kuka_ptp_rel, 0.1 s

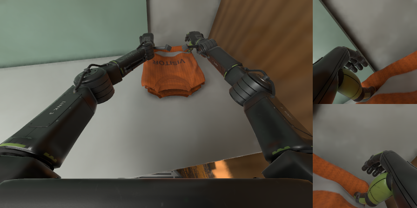R joints 71 16 -66 31 -136 12 -155, 821 -194 904, 57 12 -81, 81 7 58, 52, tips 15 12 124, 21 79 126, 4 79 125, -12 79 121, -28 81 109. L joints 75 -3 -81 29 3 -34 83, 802 30 905, 58 -2 -81, -81 -7 -58, 49, tips 15 -15 125, 21 -79 125, 4 -79 125, -13 -79 122, -28 -81 109. Torso joints 376. Base. Head 0 56. Camera 96 -1 1332, 56 0 -83, 0 -100 0

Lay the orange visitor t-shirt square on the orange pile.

R: PTP_REL {A1 0.75, A2 0.03, A3 -0.69, A4 -0.18, A5 1.62, A6 0.29, A7 -0.88}
R: GRIP(55.9)
L: PTP_REL {A1 0.48, A2 0.30, A3 0.33, A4 0.56, A5 0.84, A6 -0.39, A7 -1.03}
L: GRIP(50.9)
